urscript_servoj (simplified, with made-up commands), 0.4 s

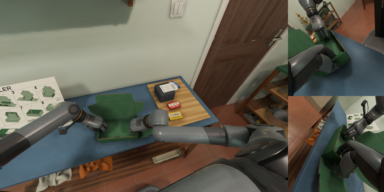R joints 10 58 -53 125 25 -41 -6, 440 -116 815, 30 -11 -95, 36 93 1, 0, tips 16 37 108, 24 51 110, 6 44 67, -13 41 58. L joints 47 49 -63 94 96 -61 -66, 509 92 821, 4 3 -100, 29 96 4, 3, tips 17 -46 123, 25 -66 124, 6 -66 123, -14 -43 56. Torso joints 692. Base. Camera 123 -29 1447, 64 -25 -73, -37 -93 0
right: servoj([0.1688, 1.0104, -0.9331, 2.1895, 0.4341, -0.7179, -0.1091])
right: rq_move(255)
right: set_thumb([0.016, 0.037, 0.108])
right: set_index([0.024, 0.051, 0.110])
right: set_middle([0.006, 0.044, 0.067])
right: set_ring([-0.013, 0.041, 0.058])
left: servoj([0.8275, 0.8476, -1.0964, 1.6469, 1.6793, -1.0674, -1.1477])
left: rq_move(246)
left: set_thumb([0.017, -0.046, 0.123])
left: set_index([0.025, -0.066, 0.124])
left: set_middle([0.006, -0.066, 0.123])
left: set_ring([-0.014, -0.043, 0.056])
set_torso([0.692])
set_base([0.000, 0.000, 0.0000])

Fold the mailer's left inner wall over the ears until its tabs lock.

right: servoj([0.1821, 1.0049, -0.9416, 2.1833, 0.4431, -0.7271, -0.1181])
right: set_thumb([0.021, 0.056, 0.095])
right: set_index([0.022, 0.030, 0.092])
right: set_middle([0.006, 0.044, 0.065])
right: set_ring([-0.013, 0.042, 0.057])
left: servoj([0.8291, 0.8309, -1.1060, 1.6136, 1.6875, -1.0841, -1.1466])
left: rq_move(253)
left: set_thumb([0.023, -0.078, 0.105])
left: set_index([0.024, -0.052, 0.119])
left: set_middle([0.006, -0.053, 0.118])
left: set_ring([-0.014, -0.042, 0.058])
set_base([0.000, 0.000, 0.0002])
